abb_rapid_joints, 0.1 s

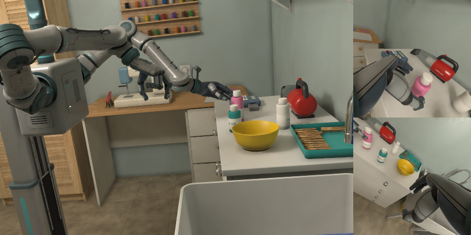R joints 150 53 55 128 66 83 -130, 465 -124 1083, 1 0 -100, 100 -4 1, 55, tips 15 13 122, 24 83 123, 7 82 123, -9 32 78, -19 32 71. L joints 130 29 21 101 18 57 3, 706 258 974, 80 -29 -52, -34 -94 0, 76, tips 15 -2 122, 21 -93 122, 4 -93 123, -12 -94 119, -28 -93 102. Torso joints 783. Camera 678 -1226 1317, -13 95 -27, 99 11 -11
T_ROB_R: MoveAbsJ [149.6,52.6,55.0,128.3,65.9,82.8,-130.5], vmax, fine, tool0;
T_ROB_R: g_MoveTo 54.6;
T_ROB_R: Set_thumb [15.1,12.8,122.1];
T_ROB_R: Set_index [24.0,82.6,122.6];
T_ROB_R: Set_middle [6.5,82.3,122.5];
T_ROB_R: Set_ring [-8.5,31.5,78.2];
T_ROB_R: Set_little [-18.6,32.0,70.8];
T_ROB_L: MoveAbsJ [130.4,29.0,21.0,100.8,18.5,56.6,2.5], vmax, fine, tool0;
T_ROB_L: g_MoveTo 76.4;
T_ROB_L: Set_thumb [15.2,-1.7,121.7];
T_ROB_L: Set_index [20.9,-92.7,121.8];
T_ROB_L: Set_middle [4.0,-93.4,122.8];
T_ROB_L: Set_ring [-12.5,-93.6,119.5];
T_ROB_L: Set_little [-27.5,-93.5,102.5];
Set_torso [782.5];

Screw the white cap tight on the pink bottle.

T_ROB_R: MoveAbsJ [149.7,52.7,55.0,128.5,65.9,82.8,-130.5], vmax, fine, tool0;
T_ROB_R: Set_index [23.9,82.4,122.6];
T_ROB_R: Set_middle [6.5,82.4,122.4];
T_ROB_R: Set_ring [-8.5,31.5,77.8];
T_ROB_R: Set_little [-18.4,32.1,71.2];
T_ROB_L: MoveAbsJ [124.7,26.2,23.1,93.8,19.7,55.0,2.8], vmax, fine, tool0;
T_ROB_L: g_MoveTo 76.6;
T_ROB_L: Set_thumb [15.4,-1.4,121.7];
T_ROB_L: Set_index [20.9,-93.1,121.9];
T_ROB_L: Set_middle [4.1,-94.1,122.3];
T_ROB_L: Set_ring [-12.4,-93.8,119.4];
T_ROB_L: Set_little [-27.4,-93.5,102.6];
